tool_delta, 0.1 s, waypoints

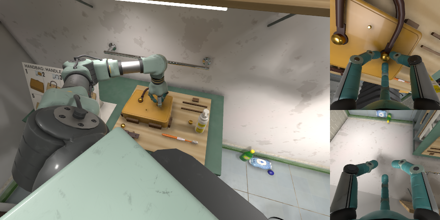R 526 270 61, 31 79 53, -76 -13 63, 38, tips 0 -27 147, 23 13 146, -23 13 146. L -34 596 504, 0 100 0, 79 0 62, 25, tips 0 20 147, 18 -10 147, -18 -10 147. Base. Head 42 53. Camera 694, 0 80 60, 100 0 0

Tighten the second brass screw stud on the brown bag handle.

R500499500500500500499t500500500i499501499m501500499 L500500501500500426501t500500500i500500500m500500500 B500500500 E499500
